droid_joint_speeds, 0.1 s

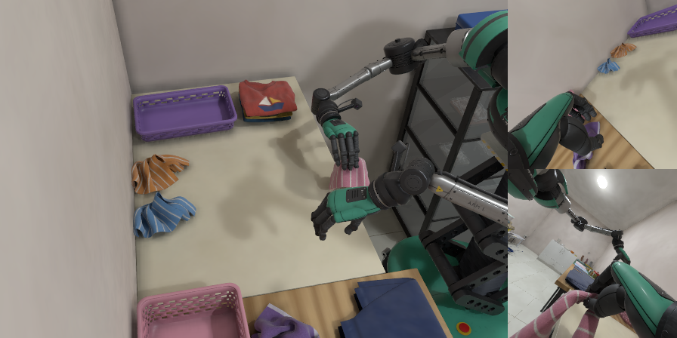R joints 51 52 -51 89 147 -66 -92, 473 -94 875, -6 73 -68, -5 68 73, 0, tips 15 33 125, 21 48 125, 3 48 126, -12 47 122, -28 49 110. L joints 107 54 -90 97 76 -56 28, 625 178 976, 9 -4 -100, -93 35 -9, 36, tips 15 -21 124, 21 -72 125, 4 -72 125, -13 -73 122, -28 -75 109. Torso joints 197. Base. Camera 926 780 1772, -15 -70 -69, -98 20 0

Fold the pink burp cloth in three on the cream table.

[-0.45, -0.16, 0.37, -0.11, -0.10, -0.05, -0.15, 1.00, 0.000, 0.000, 0.000, 0.000, 0.000, 0.000, 0.000, 0.000, 0.000, 0.000, 0.000, 0.000, 0.000, 0.000, 0.000, 0.00, 0.00, 0.00, 0.01, -0.01, 0.00, 0.01, 0.63, 0.000, 0.000, 0.000, 0.000, 0.000, 0.000, 0.000, 0.000, 0.000, 0.000, 0.000, 0.000, 0.000, 0.000, 0.000, 0.003, 0.000, 0.000, 0.00]
